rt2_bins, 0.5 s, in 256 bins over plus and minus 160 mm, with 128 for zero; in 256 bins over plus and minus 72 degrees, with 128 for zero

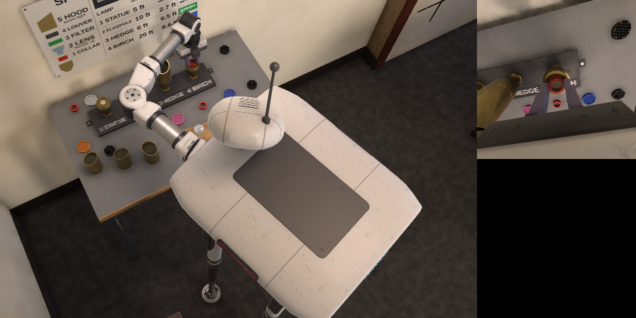R 702 -305 119, -1 0 -100, -27 -96 0, 30. Base. Camera -163 439 1719, 25 -32 -91, -72 -69 5

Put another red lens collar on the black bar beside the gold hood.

0 128 128 127 128 128 128 154 128 128 128
